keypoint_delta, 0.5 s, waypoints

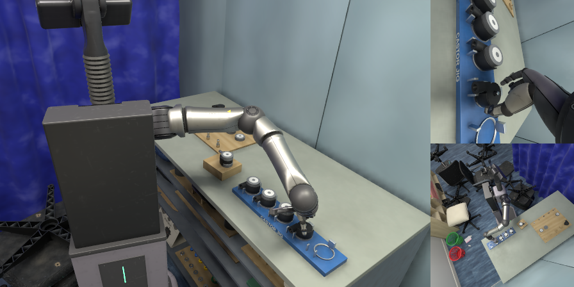R 306 699 718, 23 97 -6, 30 -1 96, 38, tips 13 4 105, 13 72 105, 5 37 53, -8 36 47. Base. Camera 763, 2 51 86, 100 -4 0

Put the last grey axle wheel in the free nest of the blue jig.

R470460600499500496501500504t500499500i500504500m500500509r500498508 B500500500
